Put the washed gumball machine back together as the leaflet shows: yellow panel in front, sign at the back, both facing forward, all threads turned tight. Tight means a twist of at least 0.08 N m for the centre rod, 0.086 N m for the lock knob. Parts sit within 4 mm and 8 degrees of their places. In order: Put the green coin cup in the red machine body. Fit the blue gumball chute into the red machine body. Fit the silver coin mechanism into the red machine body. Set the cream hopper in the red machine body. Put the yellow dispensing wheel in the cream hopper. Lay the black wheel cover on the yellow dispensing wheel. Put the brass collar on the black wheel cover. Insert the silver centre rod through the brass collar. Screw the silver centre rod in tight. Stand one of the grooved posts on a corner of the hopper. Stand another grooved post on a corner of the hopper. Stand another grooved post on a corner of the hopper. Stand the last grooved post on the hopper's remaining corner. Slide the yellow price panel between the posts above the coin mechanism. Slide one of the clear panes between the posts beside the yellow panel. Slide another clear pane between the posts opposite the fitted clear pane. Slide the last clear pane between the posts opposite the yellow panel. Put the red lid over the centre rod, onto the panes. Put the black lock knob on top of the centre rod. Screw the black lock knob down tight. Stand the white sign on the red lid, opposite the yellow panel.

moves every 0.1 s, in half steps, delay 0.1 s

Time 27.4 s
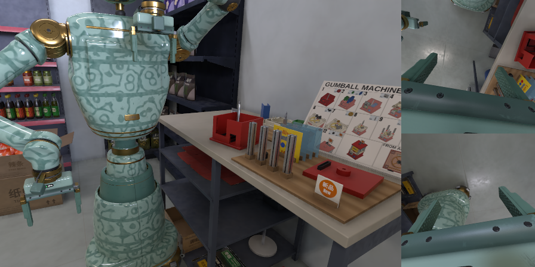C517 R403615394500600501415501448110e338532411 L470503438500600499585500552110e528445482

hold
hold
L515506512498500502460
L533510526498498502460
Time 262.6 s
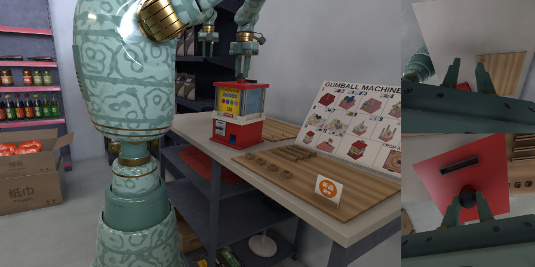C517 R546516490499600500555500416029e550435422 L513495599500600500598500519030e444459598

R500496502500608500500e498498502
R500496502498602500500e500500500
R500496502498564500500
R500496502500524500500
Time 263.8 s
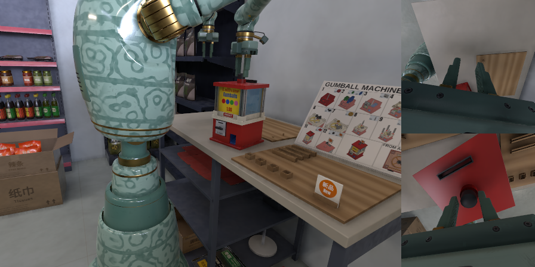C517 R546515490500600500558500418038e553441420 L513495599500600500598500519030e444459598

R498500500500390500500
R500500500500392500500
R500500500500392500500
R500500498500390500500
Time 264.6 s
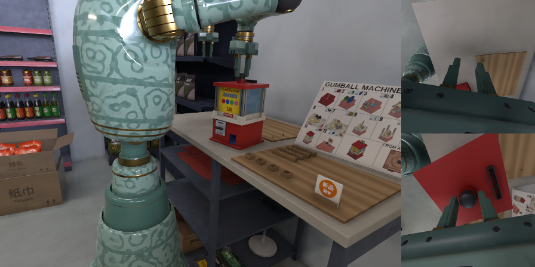C517 R546515490499600499579501562038e558458418 L513495599500600500598500519030e444459598

R500500498500392500500
R500500498500390500500
R498500500500390500500e503544506
R498500500500392500500
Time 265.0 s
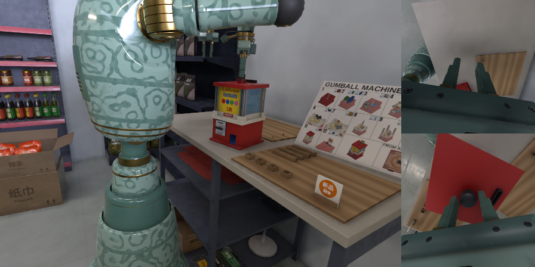C517 R546515490499600499509501600038e560466418 L513495599500600500598500519030e444459598

R498500500502392500500
R500500500502390500500
R500500500500390500500e499542512
R500500498500392500500
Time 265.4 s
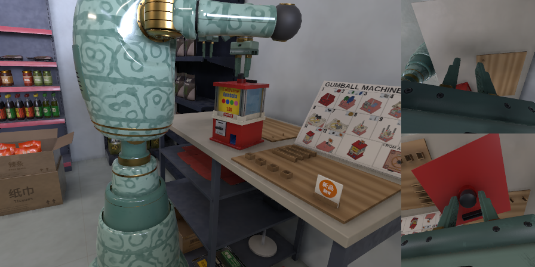C517 R546515490499600500434500575038e560475420 L513495599500600500598500519030e444459598

R498500500502392500500e499526506
R498498500502390500500e500508502
R498498498500390500500e500502502
R500498498500398500500e500500500
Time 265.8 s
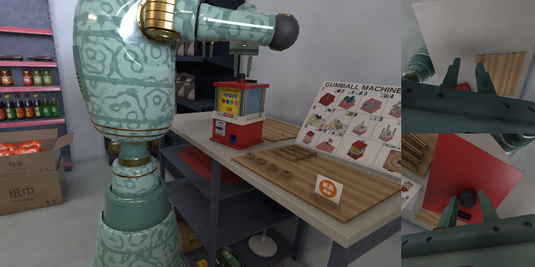C517 R546515490499600500400499504038e560481421 L513495599500600500598500519030e444459598

R500502500500436500500
R500500500
R498498500500496500500
hold
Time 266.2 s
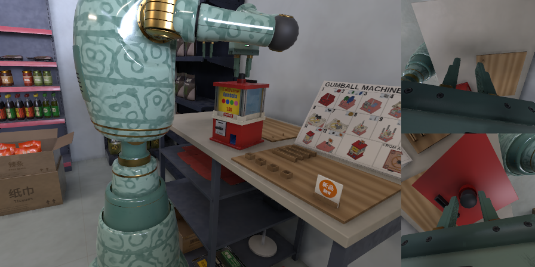C517 R546515490499600499406499466038e560482422 L513495599500600500598500519030e444459598

hold
R500500500500546500462
R500500500500590500500
R500498498500610500500
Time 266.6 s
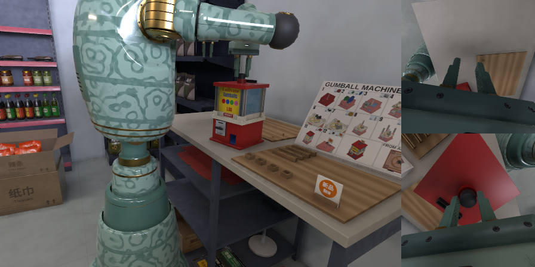C517 R546515490499600499401499487029e560480422 L513495599500600500598500519030e444459598

R500498498500610500500
R498498498498608500500
R498498498498608500500
R498498500498610500500
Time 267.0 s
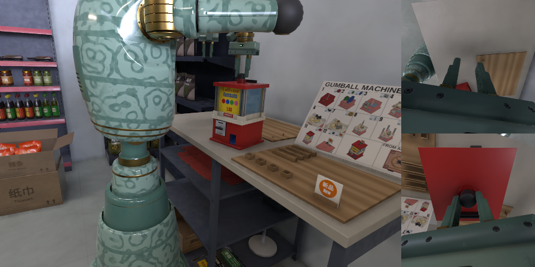C517 R546515490499600500422499563029e560471419 L513495599500600500598500519030e444459598

R498498500498610500500
R498498500498610500500
R498498500498610500500
R498498500498608500500
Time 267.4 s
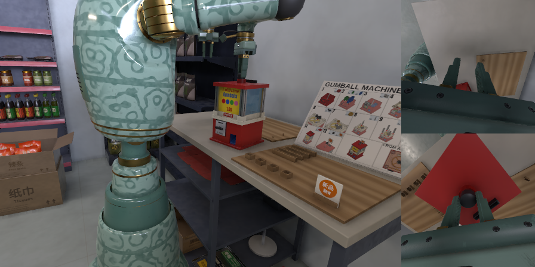C517 R546515490499600500492500600029e559462418 L513495599500600500598500519030e444459598

R498498500498608500500
R498498500498608500500
R498498500498610502500
R498498502498610502500
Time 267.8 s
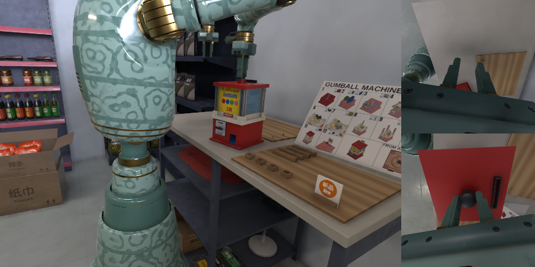C517 R546515490500600500566500575029e557454418 L513495598500600500598500519030e444459598

R498498502498608502500
R498496502498610502500
R498496502498610502500
R498496502500608502500
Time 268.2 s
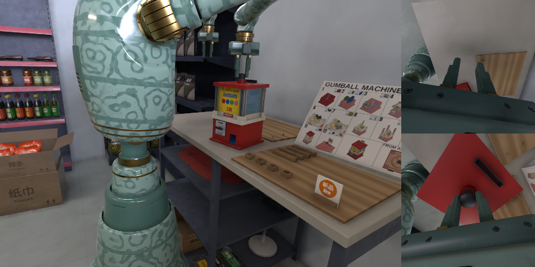C517 R546516489500600500600500503029e555446419 L513495598500600500598500519030e444459598

R498496502500608502500
R498496502500608502500
R498496502500610502500
R500496502500608500500e485474508
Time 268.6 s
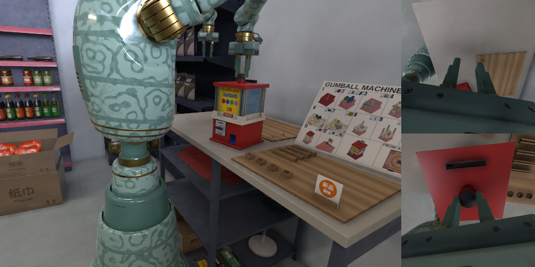C517 R546516489500600499572500430029e551437421 L513495599500600500598500519030e444459598

R500496502500608500500e496492504
R500496502500610500500e500500500
R500496502500602500500e496494502
R500496502500564500500
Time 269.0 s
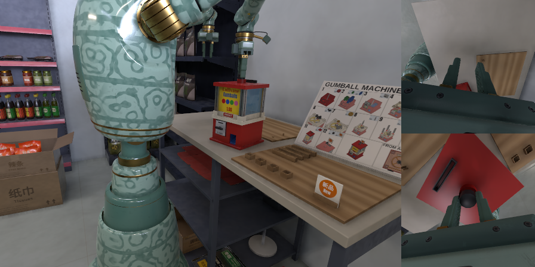C517 R546516490499600499499499400029e549434422 L513495599500600500598500519030e444459598

R500496502500524500500
hold
hold
R500496500500456500510
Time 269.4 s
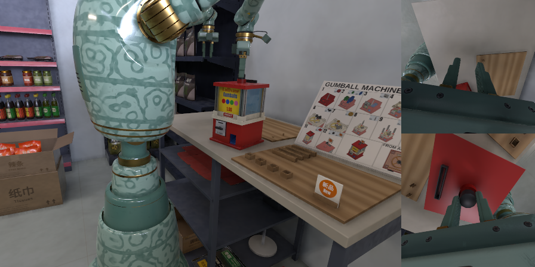C517 R546516490499600500480499402029e548433422 L513495599500600500598500519030e444459598

R500496500500412500509
R500496500500392500500
R500500500500392500500
R498500500500394500500
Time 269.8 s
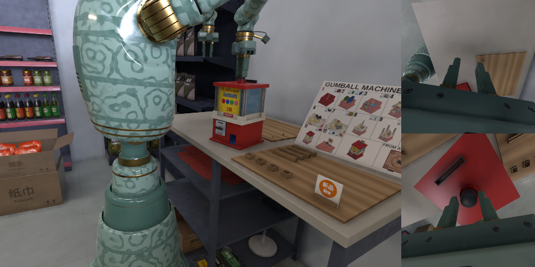C517 R546515490499600499539500408038e551438421 L513495599500600500598500519030e444459598

R500500498500394500500
R500500498500394500500
R498500500500394500500
R498500500500394500500
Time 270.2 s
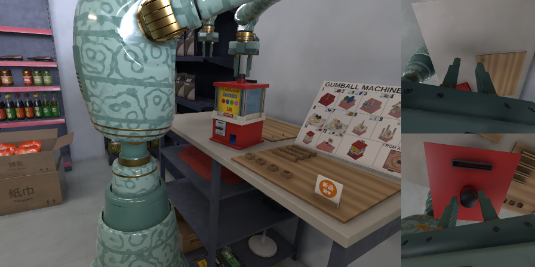C517 R546515490499600499593500463038e555447419 L513495599500600500598500519030e444459598

R500500498500394500500
R500500498502396500500
R500500500502394500500
R500500500500394500500
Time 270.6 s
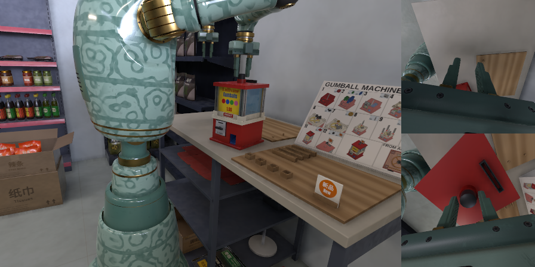C517 R546515490499600500592501539038e558455418 L513495599500600500598500519030e444459598

R498500500500394500500
R498500500500396500500
R500500498500402500500
R500498498500438500500
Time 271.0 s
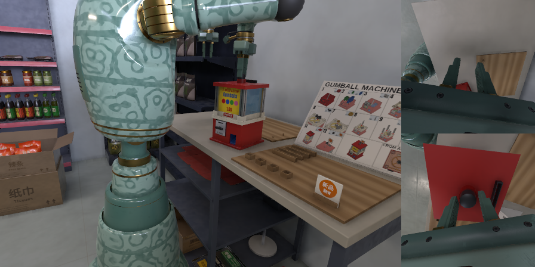C517 R546515490499600499538501592038e559463418 L513495599500600500598500519030e444459598

hold
R498500500
R498500500502500500500
hold
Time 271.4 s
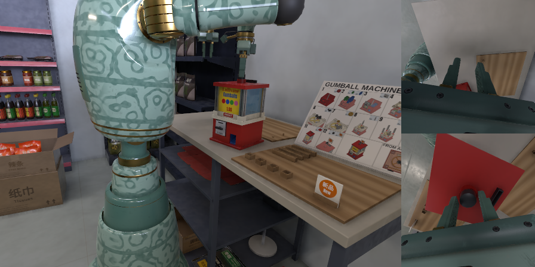C517 R546515490499600499521501598038e560466419 L513495599500600500598500519030e444459598

hold
R498498500498544498462
R498498500498588500500
R498498500500604500500
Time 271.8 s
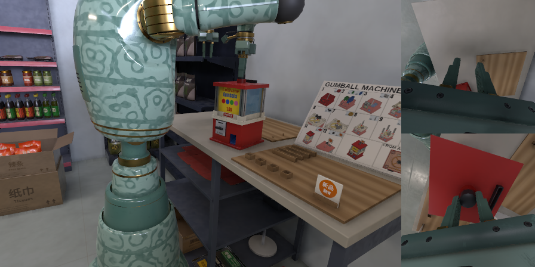C517 R546515490499600499540501592029e559464418 L513495599500600500598500519030e444459598

R500498500500606500500
R500498500498606500500e494470503
R500500500500500500500e498500500
hold
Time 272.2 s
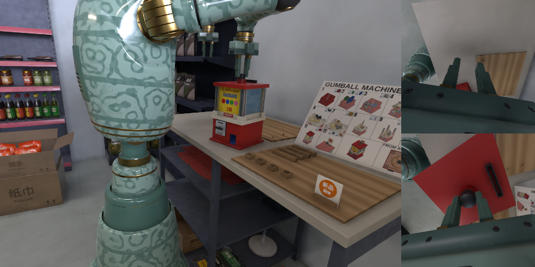C517 R546515490499600499590501544028e558457418 L513495599500600500598500519030e444459598

hold
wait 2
R498500500500500500500
R498500500500512500500
R500500500500526500500
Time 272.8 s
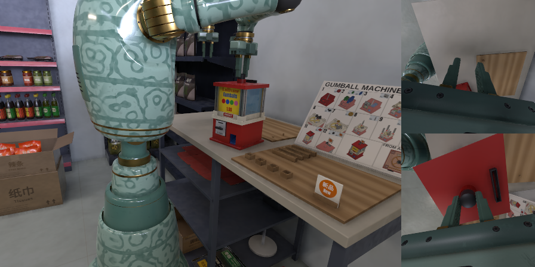C517 R546515490499600500579501562028e558458418 L513495599500600500598500519030e444459598

R500500500500534500500
R500500500500532500500
R500500500500520500500
R500498500500508500500
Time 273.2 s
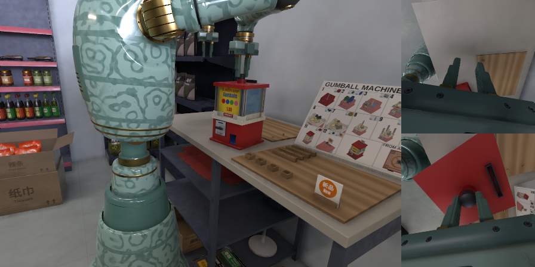C517 R546515490499600500589501545028e558456418 L513495599500600500598500519030e444459598

hold
R500498500500502500500
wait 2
R500498500500502500515
hold
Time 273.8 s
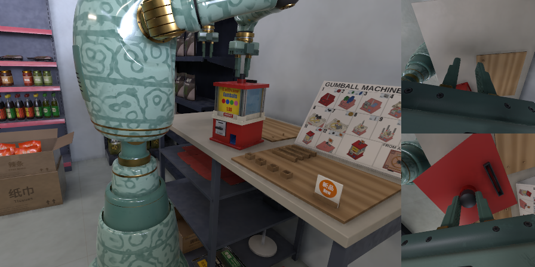C517 R546515490499600500591501542028e558456418 L513495599500600500598500519030e444459598

R498500500
hold
R498490500
R498470500
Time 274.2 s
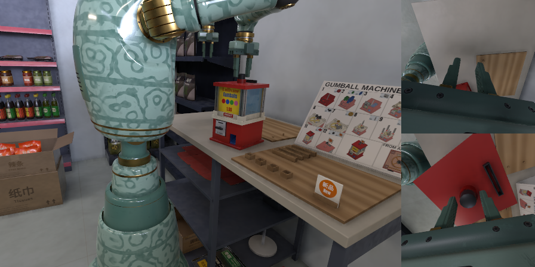C517 R546515490499600500591501541043e558455418 L513495599500600500598500519030e444459598

R504460486502498500500
R511462461504498500500
R519484436506498501500
R526514418506498501500
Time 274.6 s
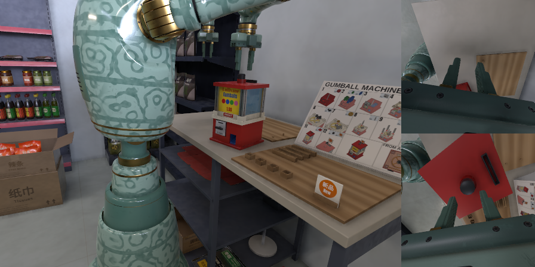C517 R547508485499600502591500542043e557452413 L513495599500600500598500519030e444459598

R529538409504498500500
R529544407504498498500
R529544407502496498500
R529544407
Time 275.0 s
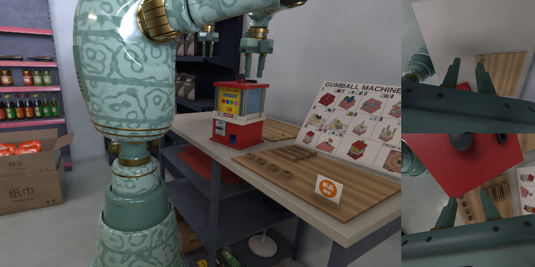C517 R554516466499600506590498543043e555460392 L513495599500600500598500519030e444459598

R529546407500498498500
R529546407500498498500
R529544407498498498500
R529544407498498498500
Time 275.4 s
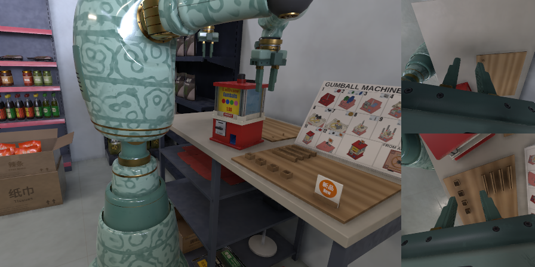C517 R561525446500600507589497545043e546469373 L513495599500600500598500519030e444459598

R529544407498498496500
R529544405496498496500
R529544405496498498500
R529544405
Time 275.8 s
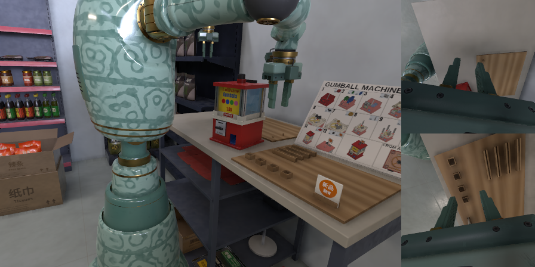C517 R567535426502600506588496547043e535474359 L513495599500600500598500519030e444459598

R527544404496498498500
R527546402496498498500
R529544403496498500500
R531540403494496499500
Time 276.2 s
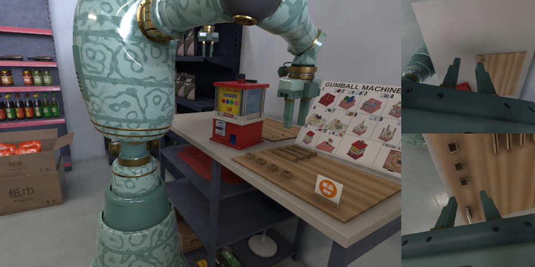C517 R573545405502600504588496548043e525476351 L513495599500600500598500519030e444459598

R531538403494496501500
R529540405494498501500
R526538412496498502500
R523534424
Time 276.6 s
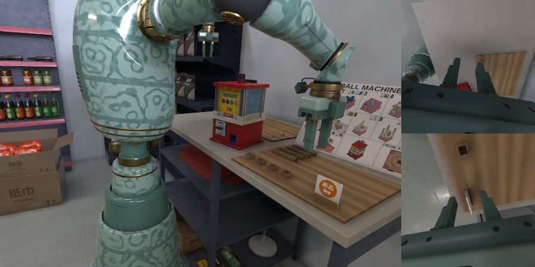C517 R580554385501600500587499550043e521476349 L513495599500600500598500519030e444459598

R519528440498498500500
R513520457498498500500
R507510475
R503504490
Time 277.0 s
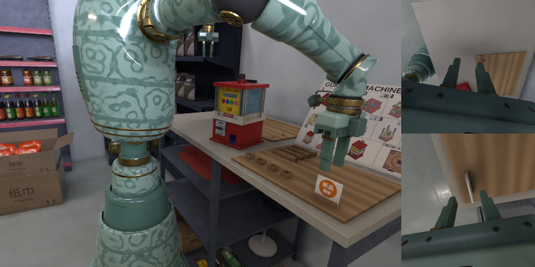C517 R583559373500600499586501551043e521476349 L513495599500600500598500519030e444459598

R500500498
hold
hold
R502514502500500500478
R504530504
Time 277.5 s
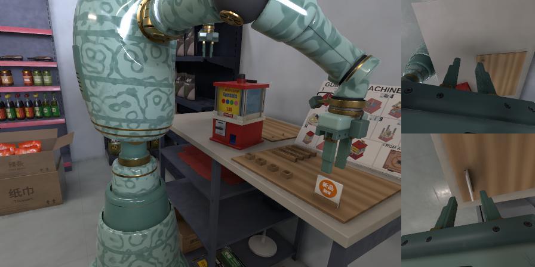C517 R584560373500600499586500551043e521476349 L513495599500600500598500519030e444459598

R502544504502500500500
R498548504
R496540502
R498524502500500500500
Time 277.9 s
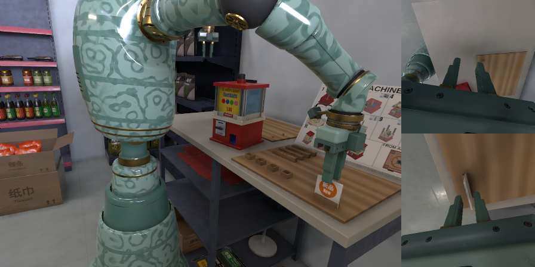C517 R584568373499600500586500551021e524478351 L513495599500600500598500519030e444459598

R498512500
hold
hold
hold
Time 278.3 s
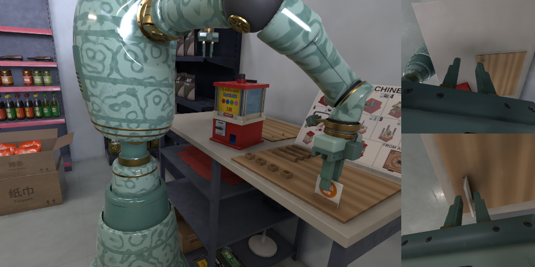C517 R584572374499600500586501551021e526479352 L513495599500600500598500519030e444459598

R502498500
R504498502
hold
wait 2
R500500500500500500478
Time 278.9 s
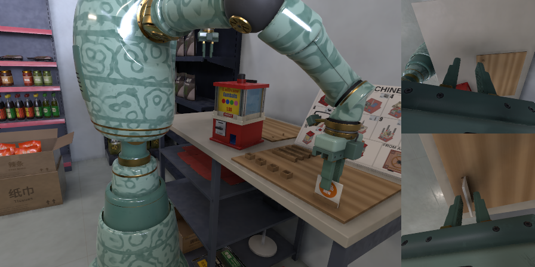C517 R584572374499600500586500551021e526479352 L513495599500600500598500519030e444459598

hold
hold
hold
R498486498
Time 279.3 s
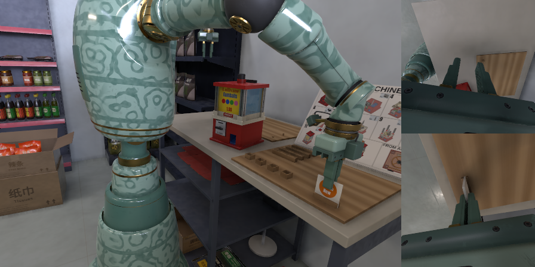C517 R584572374499600500586501551003e526479352 L513495599500600500598500519030e444459598

R499464494
R498442500
R497426512502500500500
R496418532504498500500
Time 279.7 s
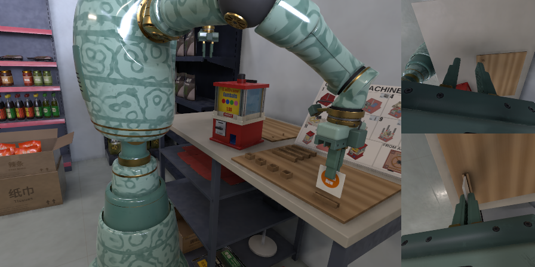C517 R584563374500600500586500551003e523477350 L513495599500600500598500519030e444459598

R498414552506496501500
R502418571504496498500
R504428585502496496500
R503438597502496496500
